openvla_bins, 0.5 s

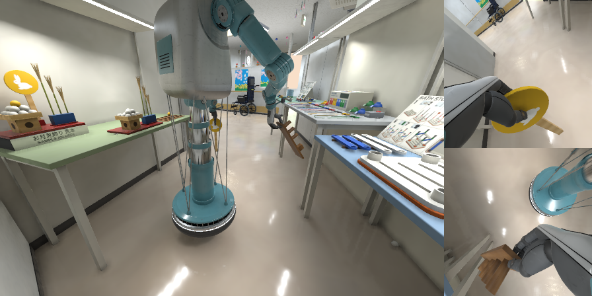R 384 -150 1055, 79 42 45, -54 82 19, 7, tips 16 35 124, 21 57 125, 5 57 125. L -63 -222 1489, 4 98 19, 1 19 -98, 3, tips 15 -37 124, 20 -55 126, 4 -56 125. Base. Camera 1036, -1 -93 -37

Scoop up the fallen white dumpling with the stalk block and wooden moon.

128 128 128 128 128 128 0 128 128 128 128 128 128 128 128 128 128 128 128 128 128 128 0 128 128 128 128 128 128 128 128 128 134 176 82
